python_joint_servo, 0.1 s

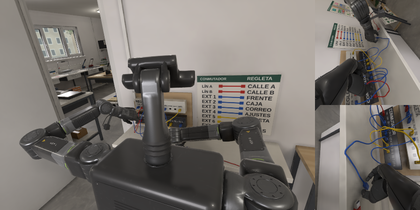R joints 93 2 -103 94 38 -79 51, 509 79 864, 36 -41 -84, 75 66 0, 15, tips 14 26 124, 15 68 125, 7 44 74, -10 40 66, -21 39 60. L joints 100 92 -82 119 98 -49 -57, 459 372 1025, 61 22 -76, -34 94 0, 9, tips 15 -30 124, 15 -64 125, 7 -44 75, -10 -40 66, -21 -39 60. Torso joints 245. Base. Camera -254 -143 1456, 84 40 -36, 40 -91 -10
right.servo_j([1.620, 0.041, -1.804, 1.649, 0.657, -1.378, 0.887])
right.gripper.move(0.015)
right.move_thumb(0.014, 0.026, 0.124)
right.move_index(0.015, 0.068, 0.125)
right.move_middle(0.007, 0.044, 0.074)
right.move_ring(-0.010, 0.040, 0.066)
right.move_little(-0.021, 0.039, 0.060)
left.servo_j([1.739, 1.598, -1.436, 2.078, 1.705, -0.847, -0.988])
left.gripper.move(0.009)
left.move_thumb(0.015, -0.030, 0.124)
left.move_index(0.015, -0.064, 0.125)
left.move_middle(0.007, -0.044, 0.075)
left.move_ring(-0.010, -0.040, 0.066)
left.move_little(-0.021, -0.039, 0.060)
torso.move(0.245)
base.move(0.000, 0.000, 0.000)

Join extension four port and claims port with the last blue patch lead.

right.servo_j([1.615, 0.041, -1.808, 1.645, 0.655, -1.375, 0.888])
right.gripper.move(0.014)
right.move_thumb(0.016, 0.028, 0.124)
right.move_index(0.015, 0.066, 0.125)
right.move_middle(0.006, 0.044, 0.074)
right.move_ring(-0.010, 0.040, 0.065)
left.servo_j([1.739, 1.597, -1.437, 2.077, 1.705, -0.847, -0.988])
left.move_index(0.015, -0.064, 0.126)
left.move_middle(0.006, -0.044, 0.075)
